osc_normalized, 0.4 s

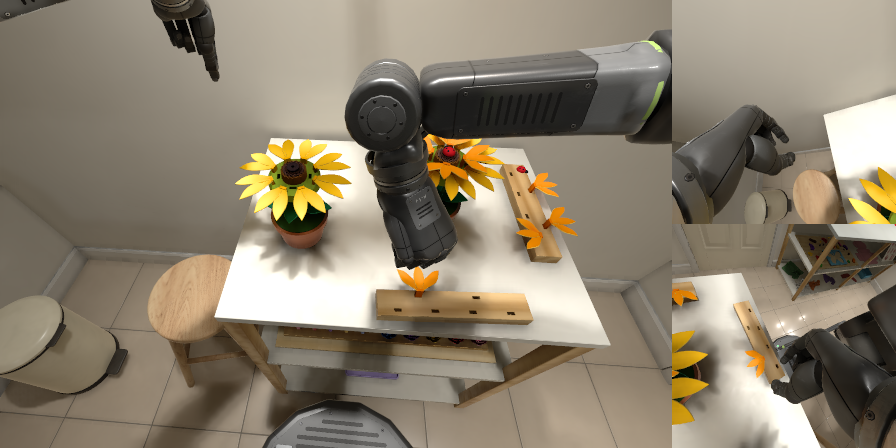R 362 -83 977, 30 4 -95, -75 -60 -26, 17, tips 15 25 124, 15 69 126, 7 44 74, -9 40 66, -22 39 60. L 622 263 1093, 0 0 -100, -94 -35 0, 8, tips 15 -31 125, 16 -63 126, 7 -44 74, -10 -41 66, -21 -39 59. Base. Head 5 49. Camera 97 8 1358, 61 5 -79, 8 -100 0

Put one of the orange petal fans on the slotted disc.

[-0.037, -0.098, -0.154, -0.104, 0.022, 0.412, 0.66, 0.000, 0.000, 0.000, 0.000, 0.000, 0.000, 0.000, 0.000, 0.000, 0.000, 0.000, 0.000, 0.000, 0.000, 0.000, 0.000, 0.000, 0.000, 0.000, 0.000, 0.000, 0.85, 0.000, 0.000, 0.000, 0.000, 0.000, 0.000, 0.000, 0.000, 0.000, 0.000, 0.000, 0.000, 0.000, 0.000, 0.000, 0.000, 0.000, 0.000, 0.000, 0.000]
